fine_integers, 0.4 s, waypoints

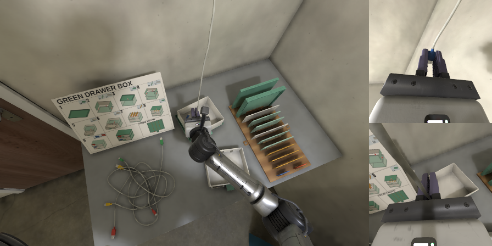R 530 71 195, 87 38 -32, 40 -92 0, 3. L 534 69 947, 78 -46 -44, 34 88 -32, 14. Base. Head 17 66. Camera 217 18 803, 39 12 -91, 29 -96 0
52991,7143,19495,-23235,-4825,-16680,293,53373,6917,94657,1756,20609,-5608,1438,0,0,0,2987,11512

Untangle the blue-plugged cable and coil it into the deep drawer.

59359,1723,14226,-23232,-4837,-16684,6,59242,1342,89382,1535,23099,-4865,0,8,-7,3,2984,11511
